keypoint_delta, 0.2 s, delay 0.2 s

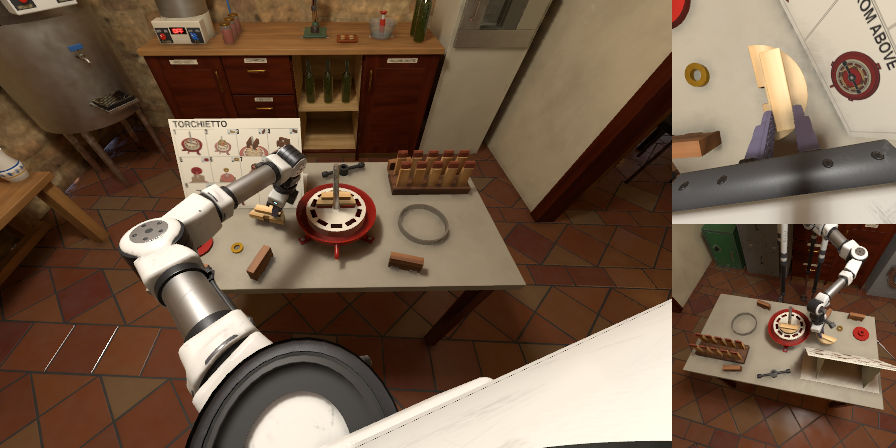R -192 623 567, -34 94 9, 27 1 96, 23. Base. Camera 692, 0 77 63, 100 0 0

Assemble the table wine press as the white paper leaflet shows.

R491458437530501577540501516
